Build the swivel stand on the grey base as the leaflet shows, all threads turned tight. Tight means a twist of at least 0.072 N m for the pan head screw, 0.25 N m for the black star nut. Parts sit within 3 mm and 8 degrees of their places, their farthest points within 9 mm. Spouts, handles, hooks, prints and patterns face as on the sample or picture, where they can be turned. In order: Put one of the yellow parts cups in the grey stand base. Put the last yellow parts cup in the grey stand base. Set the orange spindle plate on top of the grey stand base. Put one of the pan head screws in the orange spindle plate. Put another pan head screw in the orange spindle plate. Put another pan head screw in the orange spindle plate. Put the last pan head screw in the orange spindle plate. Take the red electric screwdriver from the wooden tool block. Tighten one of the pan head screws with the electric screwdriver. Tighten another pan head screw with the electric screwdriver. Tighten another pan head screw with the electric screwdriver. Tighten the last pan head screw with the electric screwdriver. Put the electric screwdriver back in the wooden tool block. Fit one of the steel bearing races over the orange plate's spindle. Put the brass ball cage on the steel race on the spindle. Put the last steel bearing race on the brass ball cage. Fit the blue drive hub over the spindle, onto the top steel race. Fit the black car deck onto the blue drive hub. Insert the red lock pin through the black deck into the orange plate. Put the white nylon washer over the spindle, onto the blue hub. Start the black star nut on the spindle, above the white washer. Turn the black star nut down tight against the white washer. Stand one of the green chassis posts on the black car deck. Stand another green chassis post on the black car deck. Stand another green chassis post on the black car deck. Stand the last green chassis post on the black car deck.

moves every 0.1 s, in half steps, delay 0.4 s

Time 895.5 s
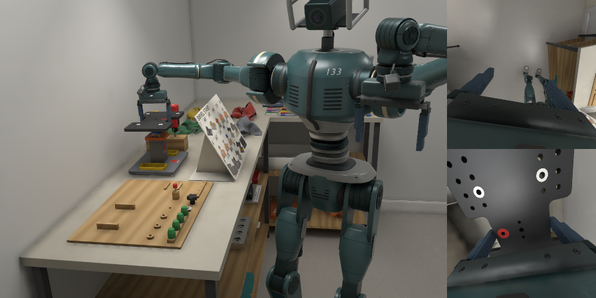C519 R422618698501600501401501516110e496569697 L584574461500600500417500556110e649533496

R501510497
R502514499
hold
hold
hold
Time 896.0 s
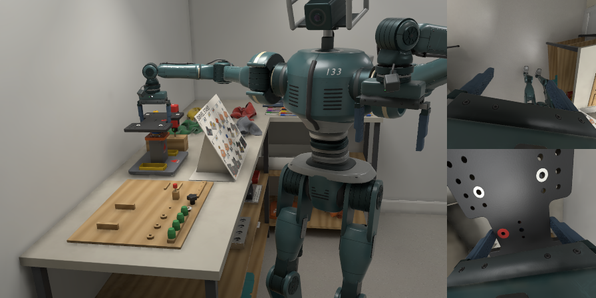C519 R422620697500600500401500516110e497569697 L584574461500600500418500557110e649533496

R500506500
R500514500
R500514500
R500510500
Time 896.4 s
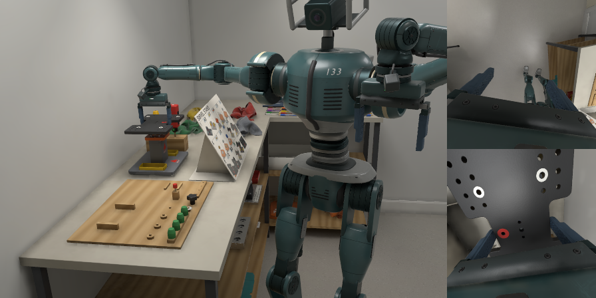C519 R422622697500600500401500516110e497570697 L584574461500600500418500557110e649533496

R500510500
R500506500
R500502500
hold
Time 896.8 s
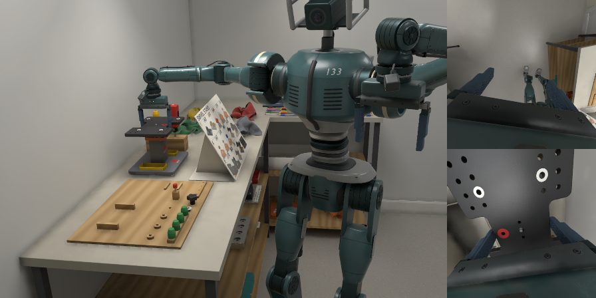C519 R422625697500600500401500516110e497570697 L584574461500600500418500557110e649532496

hold
hold
R500498500500500500510
hold
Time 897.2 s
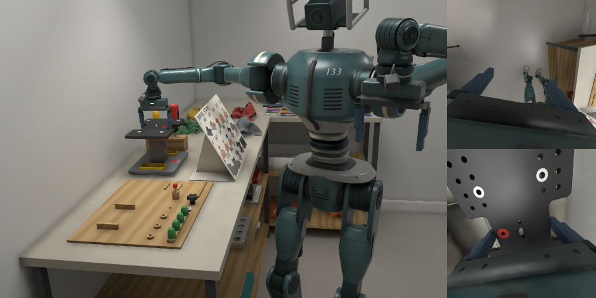C519 R422627697500600500401500516110e497571697 L584574461500600500417500557110e649533496

hold
hold
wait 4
R501498504
R502496508
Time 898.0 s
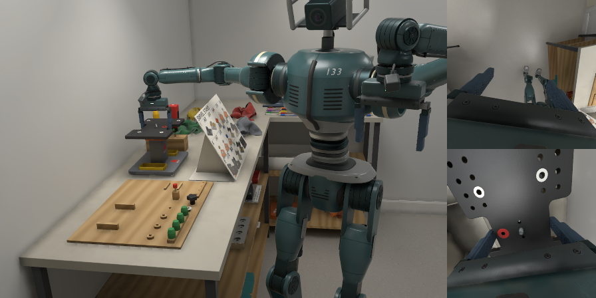C519 R422627697500600500401500516110e497571697 L584574461500600500417500557110e649533496

R502490514
R504484518
R504478518
R502478514
R502486506
hold
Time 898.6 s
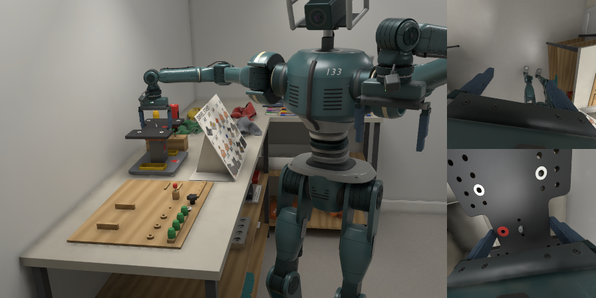C519 R422625699500600500401500515110e497571697 L584574461500600501417500556110e649533496

R500500500
hold
hold
hold
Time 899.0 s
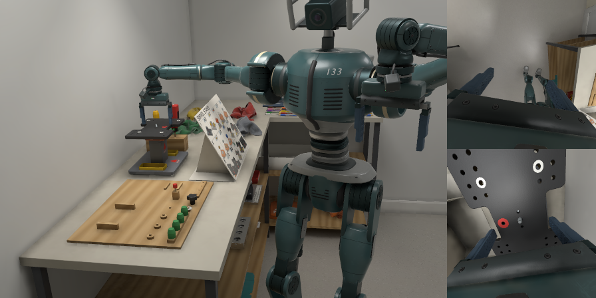C519 R423622701500600500401500516110e498569698 L584574461500600500418500557110e649532496

hold
R500502500
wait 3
R501482496
R504466486500502500460
R511468467500514500460
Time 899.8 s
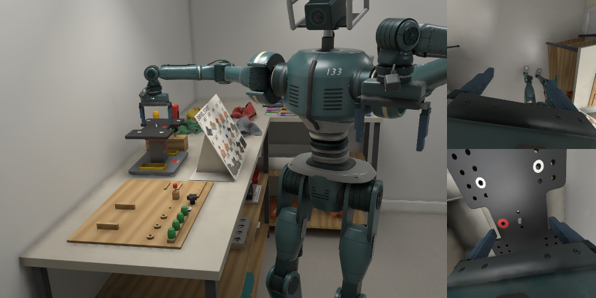C519 R423622701500600500401500516110e498569698 L584574461500600500417500557110e649533496

R515480449500528500460
R519490435500534500460e512512505
R521496426500536500460e509514503
R524500423500536500460
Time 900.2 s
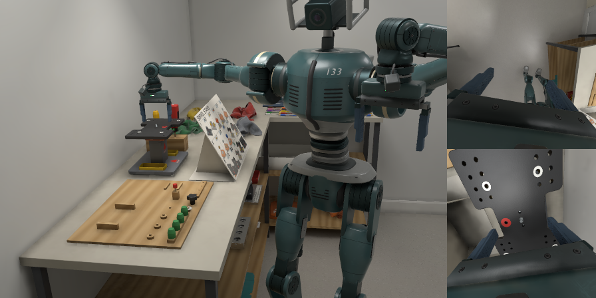C519 R423618699500600500402500518100e498568698 L584574461500600500417500557110e649533496

R525502425500536500464
R522504424500536500500
R522506422497538499500
R522506424497536499500
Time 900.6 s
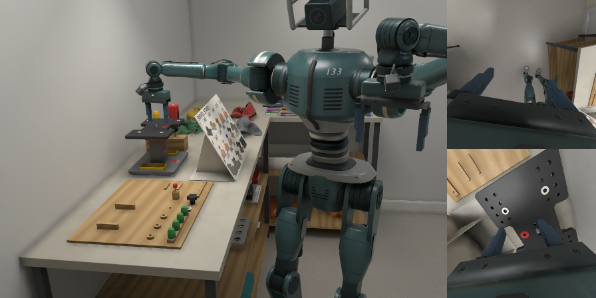C519 R427616684499600500409499542064e500570699 L584574461500600500417500557110e649532496

R524506423500536500500
R524508423500538500500e482506491
R522510424500538500500e480510490
R521512426498536501500
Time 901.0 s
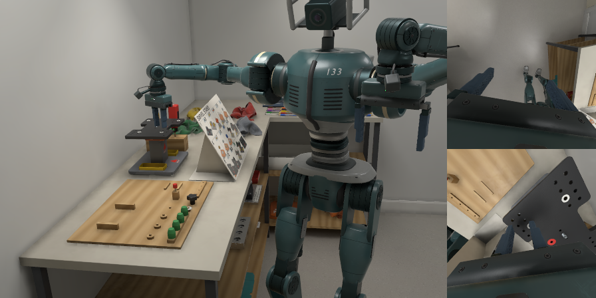C519 R432617667499600500424500565032e500570699 L584574461500600500417500557110e649533496

R521516426498536501500
R523524426500536500500
R524532423499536498500
R522540424498536501500
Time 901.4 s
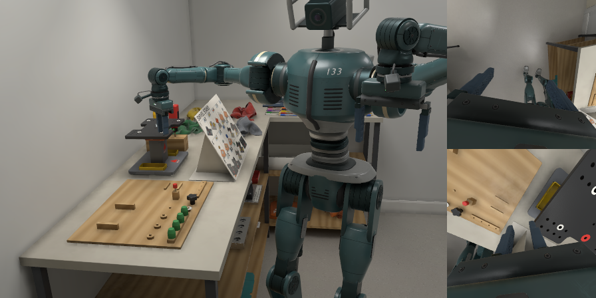C519 R437619651499600501444499583032e497571697 L584574461500600500418500557110e649532496

R522548422498536501500
R523552421500538500500
R524554423500538500500e448496456
R522554424498536501500e449498451
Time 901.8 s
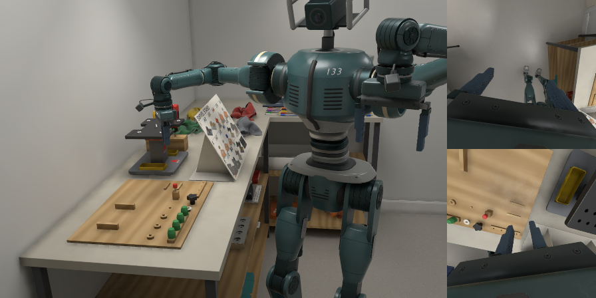C519 R442623636500600500465499594032e490570693 L584574461500600500417500557110e649532496

R521552426498536501500
R518548438498530501500
R513542454498522501500
R507534477
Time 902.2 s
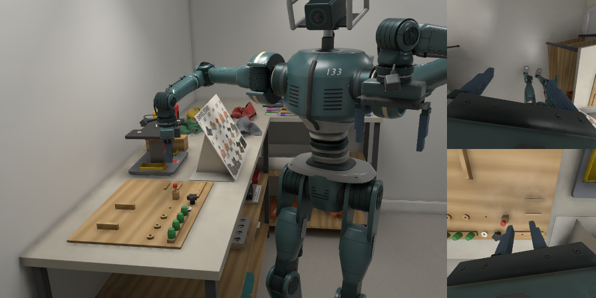C519 R447636617500600501495499600032e479568685 L584574461500600500417500556110e649533496

R502524493500504500500
R500512500
hold
hold
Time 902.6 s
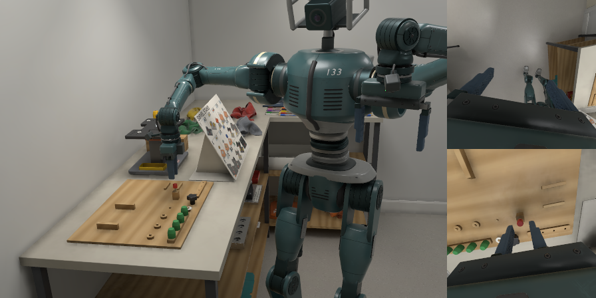C519 R451646605500600500515500599032e469567674 L584574461500600500417500557110e649533496

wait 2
R504516499498500501492
R506532498
R504534499
R502522499
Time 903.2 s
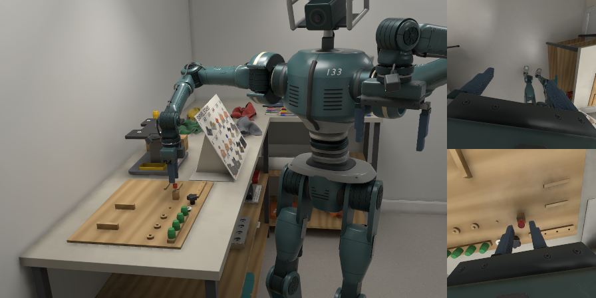C519 R451649605500600500516500599032e468567673 L584574461500600500418500557110e649533496

R500512500
R500504500
hold
R500498500500500500476
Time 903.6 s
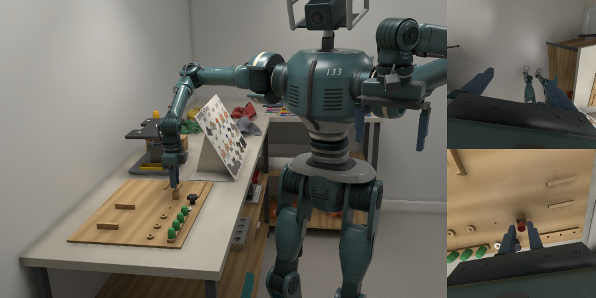C519 R451654605499600499516501599024e467567671 L584574461500600500417500557110e649533496

hold
hold
hold
hold
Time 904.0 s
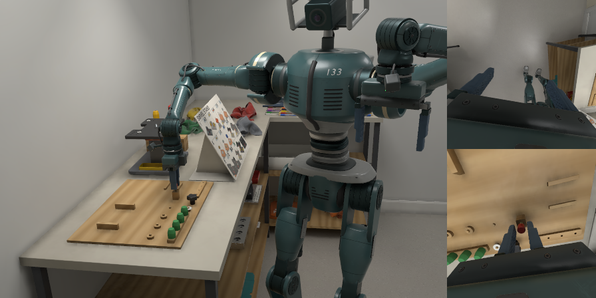C519 R452655605500600499516501599023e466567671 L584574461500600500417500557110e649533496

hold
R500482500
R500464500
R501452502
R499448504
R495442518
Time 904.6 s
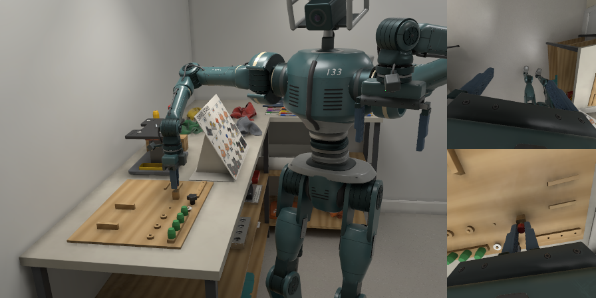C519 R451655605500600499516501599015e467567671 L584574461500600500417500557110e649533496

R492438540
R486438563e550516553
R483442579
R481444586
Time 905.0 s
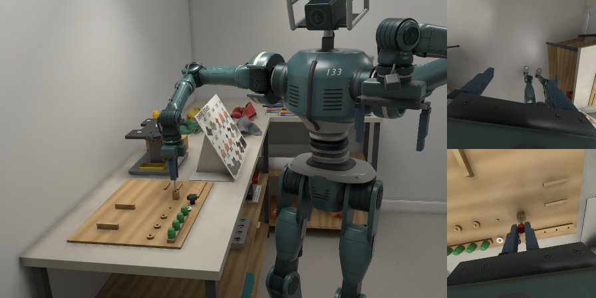C519 R451645605499600499516501599015e469567674 L584574461500600500417500557110e649533496

R481442586502500499500
R480440584
R479442586e547514529
R479444586e544510526
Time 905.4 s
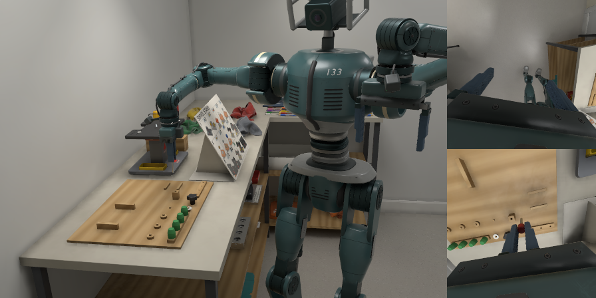C519 R449632617499600499516501599015e480569686 L584574461500600501418500557110e649533496

R480448588e541484525
R478454591e539462523
R479462595e535466518
R478474597e535466518
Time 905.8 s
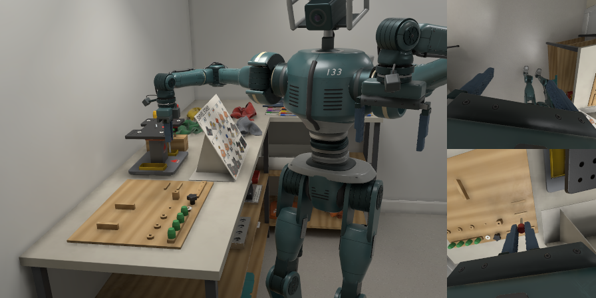C519 R445619636499600499516501599015e492572694 L584574461500600500418500557110e649533496

R475482600e531470513 Le498500501
R476488602e521482508
R477490600500500500500e512496505
R477492601
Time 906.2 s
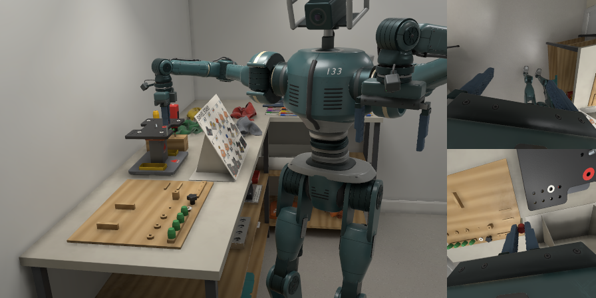C519 R440609656499600500516500599015e500567699 L585574461500600500417500557110e649532496

R476494598
R480504577
R487512552
R493520525
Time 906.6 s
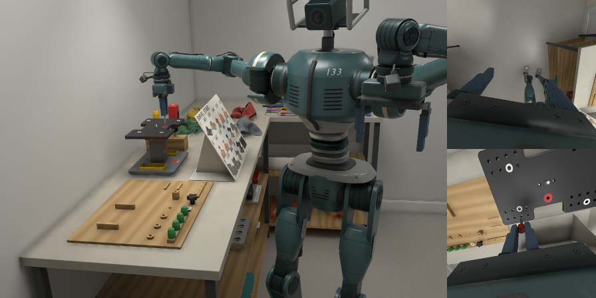C519 R435606678499600499516501599015e506563701 L584574461500600501417500557110e649532496

R498522507
R500514500
hold
hold
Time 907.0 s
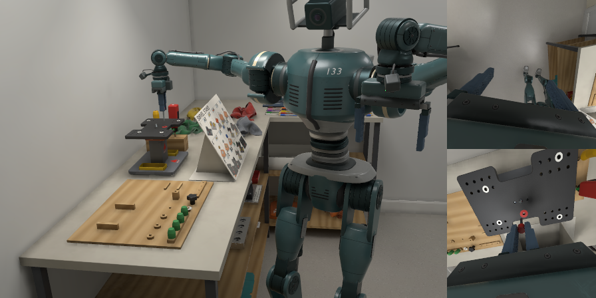C519 R431606695499600499516501599015e506562701 L584574461500600500418500557110e649532496

hold
hold
hold
R499510498
R499520498
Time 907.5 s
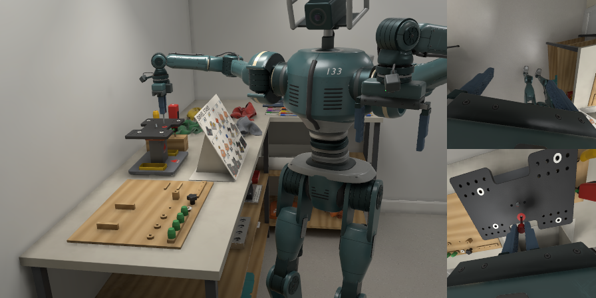C519 R431609696499600500516500599015e506563701 L584574461500600500417500557110e649532496

R499522498
R500518500
R502512499
hold
hold
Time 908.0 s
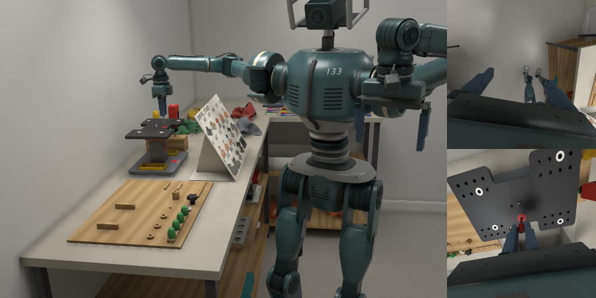C519 R431612696499600500516500599015e506563701 L584574461500600500418500557110e649532496

hold
R500516500
R498532501
R498536501
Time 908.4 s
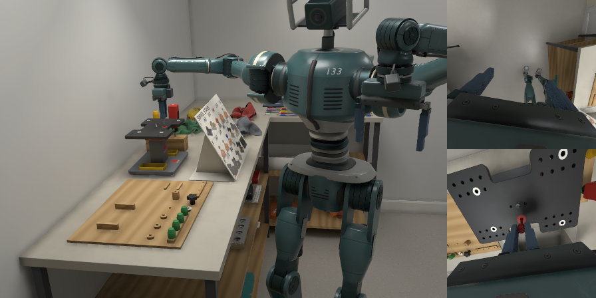C519 R431614696499600500516500599015e506564701 L584574461500600500418500557110e649532496

R500530500
R500524500
R500520500
R500512500
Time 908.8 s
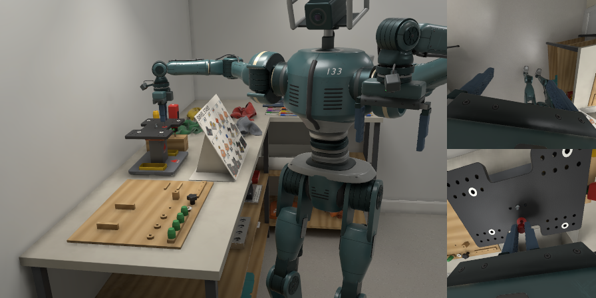C519 R431618696499600500516500599015e506565701 L584574461500600500418500557110e649532496

hold
hold
R500500500500500500510
hold
